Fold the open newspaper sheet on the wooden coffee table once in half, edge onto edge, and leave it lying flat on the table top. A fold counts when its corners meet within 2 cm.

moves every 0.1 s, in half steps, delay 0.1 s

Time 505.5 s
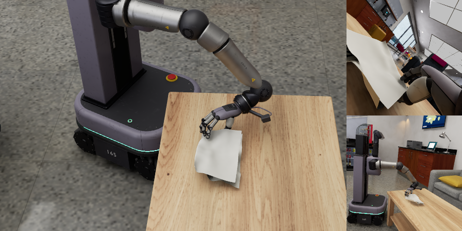C542 R515816573458585469417450474033t515519604i517563606m504567605r489572603e501741615

Rt498492500r500498499
Rt498493500
Rt498493500
hold
Rt500497501i500497500m500497501r500496500
Rt501498501
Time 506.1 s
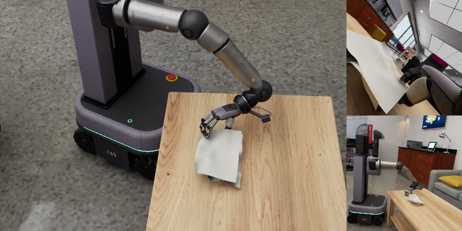C542 R515816573458585469417450475034t514518604i517563606m504566605r489570602e501741615

Rt501499501m500497500r500496500
Rm500497500r500496500
hold
Rt500496501r500496500
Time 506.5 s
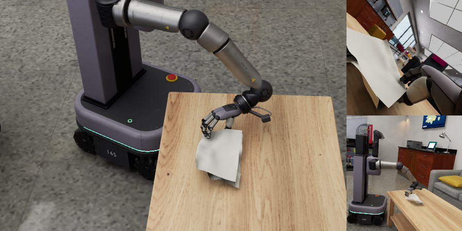C542 R515816573458585469417450474029t515519604i517560606m504562605r489564602e501741615

Rt499494501
Rt499493501
R498502500500500500500t498491501
Rt498490501r500499500
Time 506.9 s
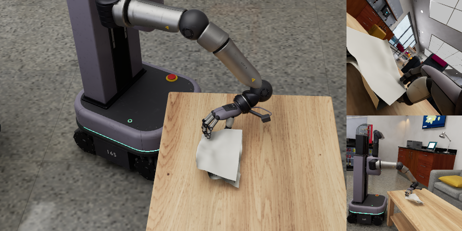C542 R515816573458585469417450474029t514519605i517560606m504562605r489561602e501741615

hold
R500504502t498491500
Rt498492500
Rt498493500
hold
Rt497493500
R498504502502498496500t497492500
